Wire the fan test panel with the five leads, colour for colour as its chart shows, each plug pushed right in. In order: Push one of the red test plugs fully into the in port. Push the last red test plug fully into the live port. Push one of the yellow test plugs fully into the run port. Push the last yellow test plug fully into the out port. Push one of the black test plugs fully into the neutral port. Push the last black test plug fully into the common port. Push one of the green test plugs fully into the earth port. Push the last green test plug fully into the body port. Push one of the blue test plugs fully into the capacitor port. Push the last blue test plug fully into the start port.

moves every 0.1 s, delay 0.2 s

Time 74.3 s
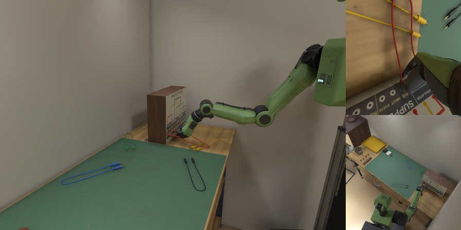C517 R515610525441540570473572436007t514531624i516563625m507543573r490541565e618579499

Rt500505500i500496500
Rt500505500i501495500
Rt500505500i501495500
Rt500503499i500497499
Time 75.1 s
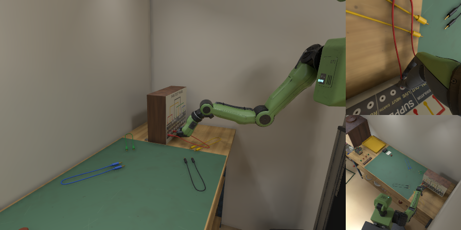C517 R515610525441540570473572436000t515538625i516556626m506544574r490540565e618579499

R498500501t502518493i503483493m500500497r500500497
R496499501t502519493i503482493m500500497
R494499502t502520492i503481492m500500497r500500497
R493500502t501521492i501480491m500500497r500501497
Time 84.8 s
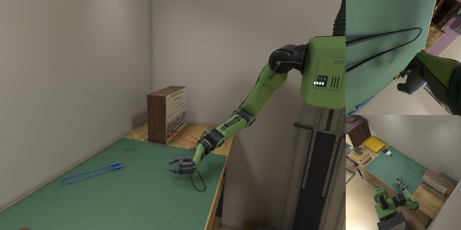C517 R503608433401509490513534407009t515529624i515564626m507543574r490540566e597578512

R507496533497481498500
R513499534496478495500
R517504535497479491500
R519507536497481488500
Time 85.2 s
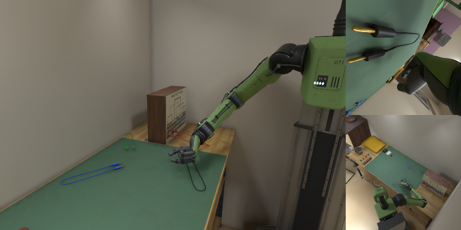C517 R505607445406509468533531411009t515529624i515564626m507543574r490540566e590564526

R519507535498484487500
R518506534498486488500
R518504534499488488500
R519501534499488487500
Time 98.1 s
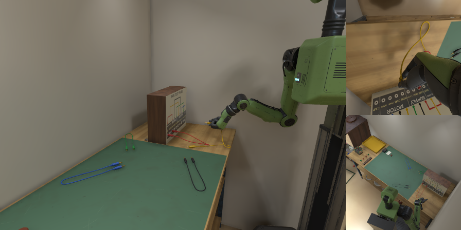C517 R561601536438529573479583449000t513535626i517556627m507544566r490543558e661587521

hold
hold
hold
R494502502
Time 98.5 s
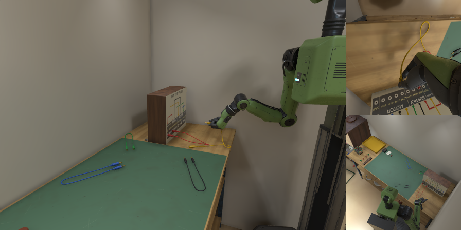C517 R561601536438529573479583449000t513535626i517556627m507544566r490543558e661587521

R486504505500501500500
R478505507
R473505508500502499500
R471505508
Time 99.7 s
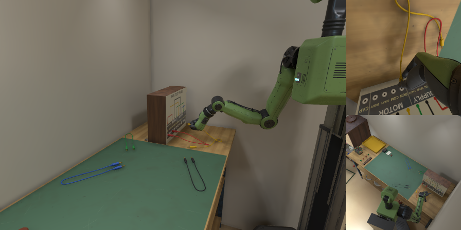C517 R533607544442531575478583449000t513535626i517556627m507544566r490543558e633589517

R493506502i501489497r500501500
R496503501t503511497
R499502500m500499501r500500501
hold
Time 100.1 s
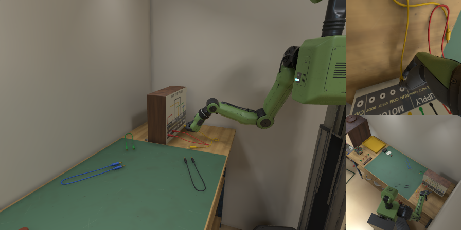C517 R528610546442532575478583448000t513537625i516557627m507545565r490543558e628588516

hold
R496500501501498500500
R492500503503497501500
R490500504503496501500t501512497
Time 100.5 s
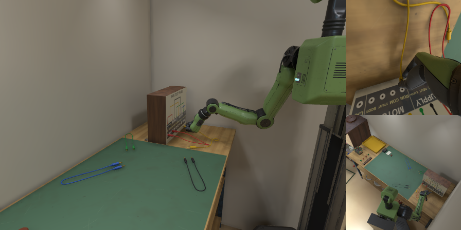C517 R527610546441531575479583449000t514536626i516557627m507544566r490542559e628588516

R492501504503497501500
R495500502502498501500
R499500501501499500500
hold
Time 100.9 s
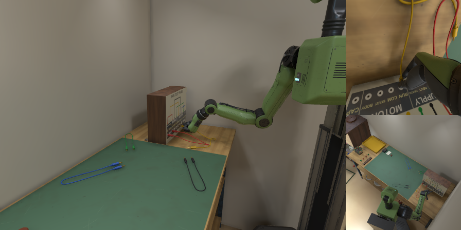C517 R524610548438528573480585451000t513535626i516556627m507544566r490542559e626587517

hold
hold
hold
R498500500499501500500
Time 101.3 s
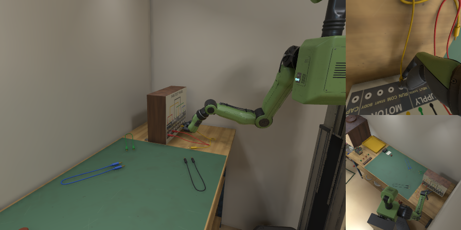C517 R524610548438527573480585451000t513535626i516556627m507544566r490542559e626587517

R496501501
R495501501499501501500
R496500501
R497499501500500500500
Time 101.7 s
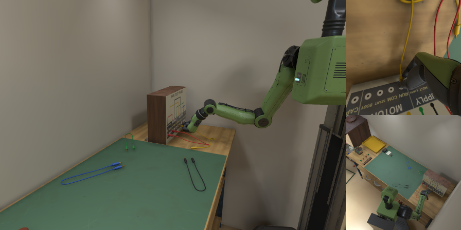C517 R523611548438528574479585451000t513535626i516556627m507544566r490542559e625587517

R497499501
R498500500
hold
Rt500513496
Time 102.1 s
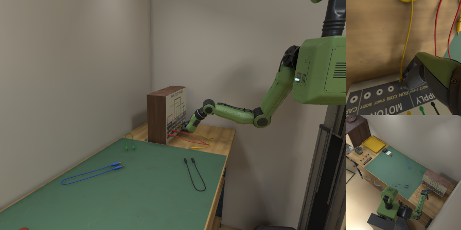C517 R522611548439528574479584451000t513535626i516556627m507544566r490542559e624587517

hold
hold
Rt501514496i502488496
R499500501t502517495i503484495m500501499r500500499
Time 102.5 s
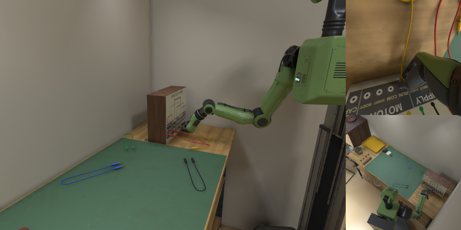C517 R522611548438528574479584451000t513536626i516556627m507544566r490542559e624587517

Rt502518494m500501498r500500498
Ri502486495r500501498
R499500500500500499500t502522492i502484494m500500498
Rt503524491i503482493
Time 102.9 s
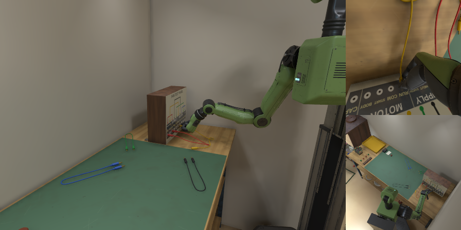C517 R522610549438528574479584451000t513535626i517555626m507545565r490542557e624587517

Rt504528490i503480492r500500499
R499501500t505529488i501479490
Rt506529488i498475488
Rt508529488i501473487
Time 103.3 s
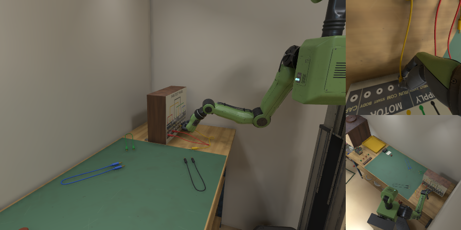C517 R521610549439528574479585451000t511537625i522554627m507545563r490543556e623586517

R498502500t510528488
R497501500
R495500501
R494500501
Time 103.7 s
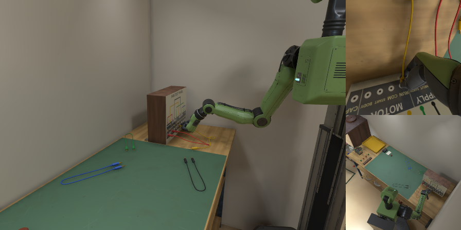C517 R522610549439528574479585451000t509538624i517556627m507545563r490543556e624586517

R493500501t511529488
R492500502
R492500502
hold
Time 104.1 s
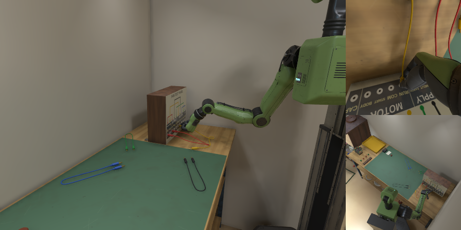C517 R521610549439528574480585451000t510538625i517556627m507545563r490543556e623586517

hold
Rt509528488i504474488
R497500501501499500500t504514496i501487496
Rt499500500i500499500
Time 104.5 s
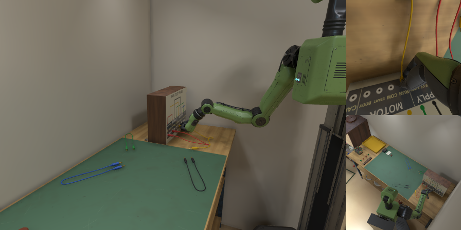C517 R520610550439528574480585451000t512537625i517556627m507545563r490543556e622586517

R499500501t499498500i500501500
R500500500t499497500i500502500
R505500498t500497499i500503499
R510499496t501494499i499511499m500499503r500499503
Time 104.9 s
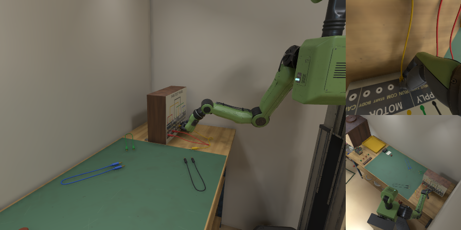C517 R520610550438528574480585452001t512534626i516557627m507545563r490543556e622586517

R512500495t502495499i499508497m500500506r500499505
R511500495499500501500t502498500i499504499m500499508r500499505
Rt502501500i500499500r500499506
Rt501502500i500497501m500500505r500499505
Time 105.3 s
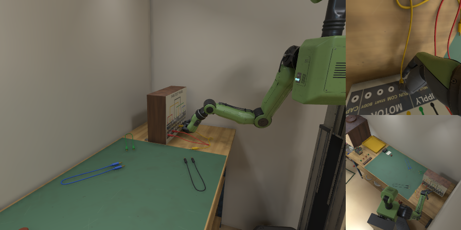C517 R524610548438528574480585451010t513529624i516565625m507544567r490542559e625587517

Ri500498500m500500502r500499504
Rm499500502
Rt500504500i500495500
R500500501t500505500i500495500r500500501
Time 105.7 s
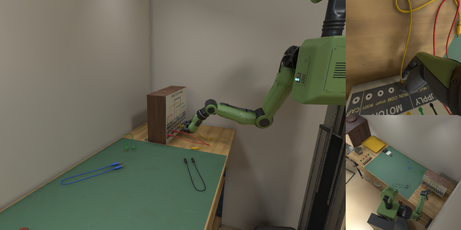C517 R524610548438528574479585451007t514531624i516563626m507543573r490541565e627587517

R499500502500500499500t500505500i500494500
Rt501505500i501494500
R499500500500500500500t501505500i501494500
Rt500505500i500499500
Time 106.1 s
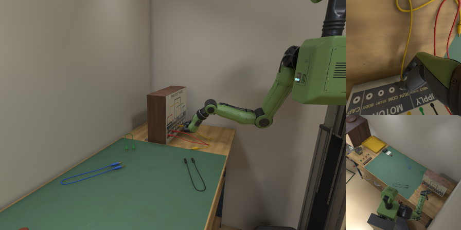C517 R524610548439528574480585451000t515536625i516557626m506543574r490541566e626587517

Rt500504499i501495498
Rt500507497i501491496m501500498r500500498
Rm501500497r500500497
Rt501510497i502489497
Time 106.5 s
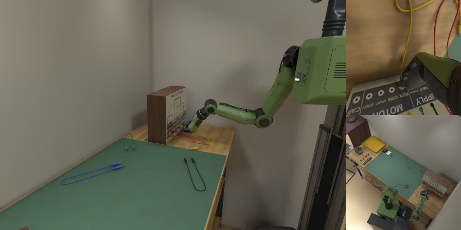C517 R524610548438528574480585451000t515538625i516555626m506543574r490541566e626587517

Rt501508498i502492498m500500497r500500497
R498499501t501511497i502489497m500500497r500500497
R496500502i501488496m500500497
R495499502t501511496m500500497r500500497
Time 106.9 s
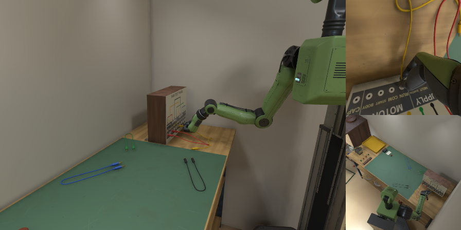C517 R524610548438528574480585451000t515538625i517554626m507543570r490541562e626587517

R493499502t501514495i502485494m500500497
R491499503t501516494i503483493m500500497r500501497
R489498504t501518493i503482492m500500497
R488497504t501519493m500501498r500501498
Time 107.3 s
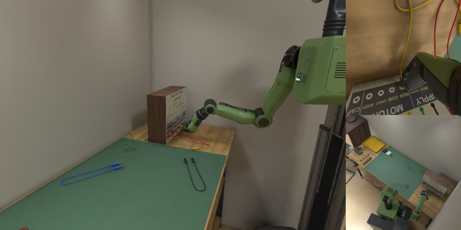C517 R524611548439528574480585451000t515537625i516553626m507543566r490541559e625587517

R487498505t500513496i501488495r500501499
Rt499513496i497486495m500501501r500501500
R490500503501499500500t499513496i497486495r500500501
Rt500514495i500484494
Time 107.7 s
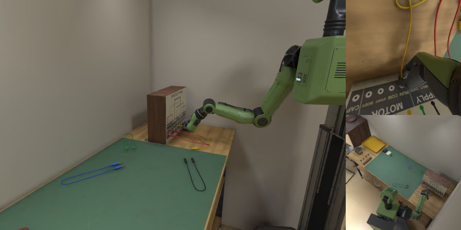C517 R522610549439528574480585451000t517540624i520553626m507544564r490542557e624586517

Rt501516494i502482492
R490497502t502518493i504481492
hold
R492497501t502516494i503483493
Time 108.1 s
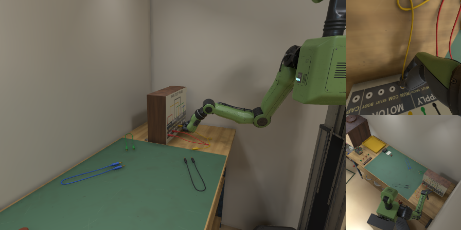C517 R523611549439529574481585451000t515539624i516552626m507545565r490542558e623586517

R496498500500500502500t501506497i501494497m500499504r500499503
R498499498t500495499i499507499m500500506r500499505
R501500498t499490500i497511499m500500506r500499506
R502499497t500490501i498512500m500500506r500499505
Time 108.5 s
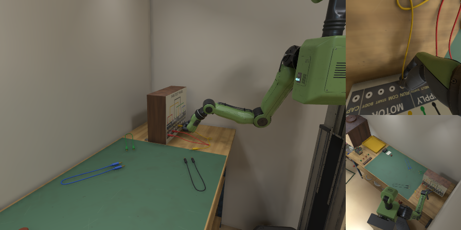C517 R523611549439528574480585451000t515539624i518553626m507544567r490541559e624586517

Ri499509500m500500502r500499504
Rt500498500i499503500m499500502
R500500501m499499501r500500501
Rt500501500i500499501m500499501
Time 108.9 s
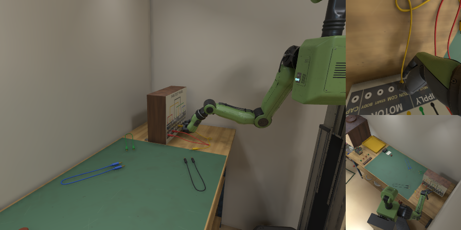C517 R523610548438528574480585451011t515529624i515565625m506544573r490540566e625587517

R501499498500500500500
R503497496i500499500
R506494493499500500500
R508491491499500501500
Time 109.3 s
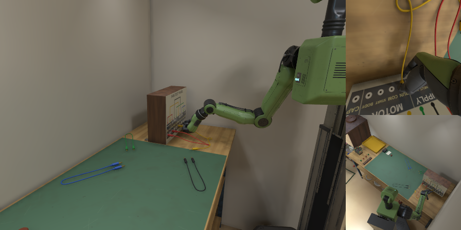C517 R523610548438528574480585451009t515530624i515565626m506543574r490540566e625587517

R511489490
R513485492501499502500
R514483494502498502500
R514484495502498502500
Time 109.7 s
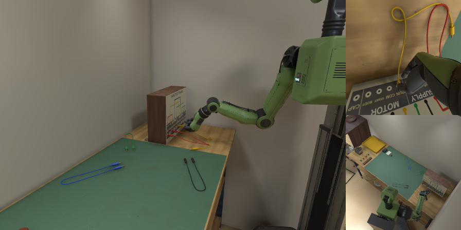C517 R527606545438528573479584450009t515530624i515564625m507543574r490540566e628588516

R511486495501499502500
R509489496501499502500
R506492498
hold
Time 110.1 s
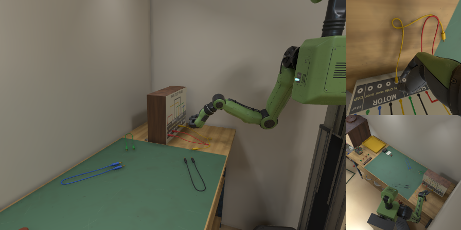C517 R532600542435524572477584451009t515530624i515564625m507543574r490540566e633589517

hold
hold
R500498500
R500491500e501491500
R500482500e501482500
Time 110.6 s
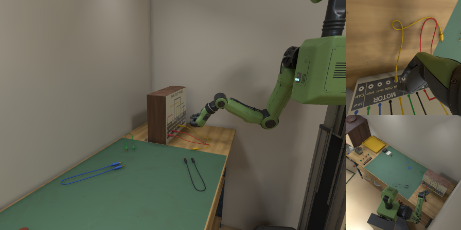C517 R533599542435523572477585452009t515530624i515564625m507543574r490540566e635589518

R500476500e500476500
R500475500e500477500
R500477500e500477500
R500484500e502482500
